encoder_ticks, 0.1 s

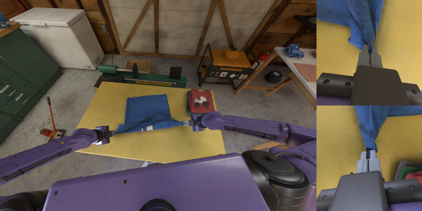R joints 47 88 93 136 -119 -41 -23, 358 -228 35, 34 37 -87, 93 0 37, 6. L joints 88 88 51 136 -120 -38 -23, 359 228 34, 35 -38 -86, -93 -1 -37, 6. Torso joints 782. Base. Head -8 58. Camera 118 -10 684, 53 -7 -85, -14 -99 0
2588,3051,3102,3601,695,1583,1787,6,3049,3047,2631,3596,681,1616,1791,6,782,0,0,2048,1958,2707

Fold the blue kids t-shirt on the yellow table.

2588,3051,3102,3601,695,1583,1787,24,3049,3047,2631,3597,681,1616,1791,23,782,0,0,2048,1958,2706
